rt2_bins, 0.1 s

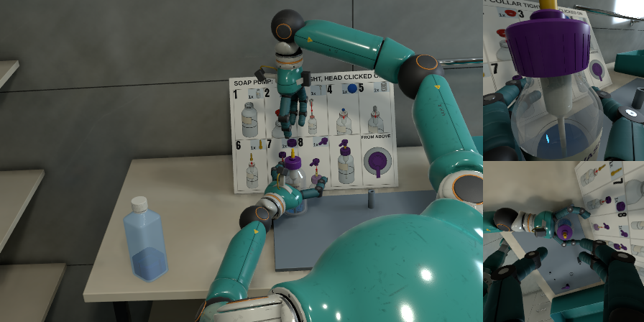R 591 -245 1044, 0 0 -100, 54 -84 0, 49, tips 0 -33 145, 12 33 147, -12 32 147. L 614 -297 882, 37 -93 -1, -92 -36 -12, 77, tips 0 47 145, 12 -52 145, -12 -43 146. Base. Camera -578 674 1768, 73 -48 -48, -58 -81 -7

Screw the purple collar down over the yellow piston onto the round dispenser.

0 128 128 128 128 128 128 156 128 128 128 128 128 128 128 128 128 128 129 128 128 128 128 99 128 128 128 128 130 128 128 127 128 128 128 128
